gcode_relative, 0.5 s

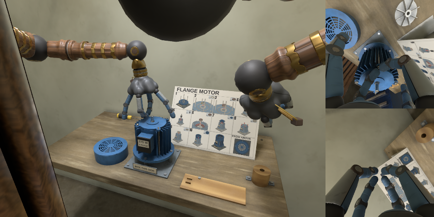R 579 -412 288, 78 -26 -57, 12 95 -27, 19, tips 0 -19 179, 19 0 178, 0 19 178, -20 0 178. L 582 57 192, -4 -14 -99, 99 12 -6, 3, tips 0 11 163, 115 0 177, 1 -12 163, -116 0 177. Base. Camera -138 -316 569, 85 35 -39, 37 -93 -2

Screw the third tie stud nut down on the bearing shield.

T1 G91 G1 X0.0 Y0.0 Z0.0 A0.0 B0.0 C0.0 S19.2
T2 G91 G1 X0.2 Y-0.8 Z0.2 A-1.6 B-0.8 C-8.7 S0.0
T2 M100 (thumb) 1.0 0.0 -1.0
